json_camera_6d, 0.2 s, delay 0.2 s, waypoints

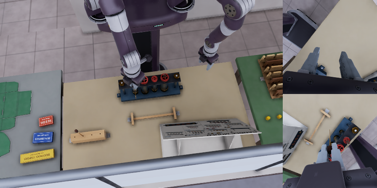R -32 -43 1162, 4 41 91, -78 -55 28, 13. L 348 -164 1400, 5 40 92, 61 72 -35, 50. Base. Camera 2162, -5 -40 -91
{"right": {"position": [-0.032, -0.043, 1.162], "rotation": [-0.619, 0.728, -0.296, -0.785, -0.553, 0.281], "gripper": 0.013}, "left": {"position": [0.348, -0.164, 1.400], "rotation": [0.793, -0.574, 0.203, 0.607, 0.716, -0.346], "gripper": 0.050}, "base": [0.000, 0.000, 0.000]}

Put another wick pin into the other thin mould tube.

{"right": {"position": [0.040, -0.104, 1.161], "rotation": [-0.616, 0.739, -0.273, -0.785, -0.548, 0.289], "gripper": 0.000}, "left": {"position": [0.348, -0.164, 1.399], "rotation": [0.793, -0.573, 0.209, 0.608, 0.716, -0.345], "gripper": 0.050}, "base": [0.000, 0.000, 0.000]}
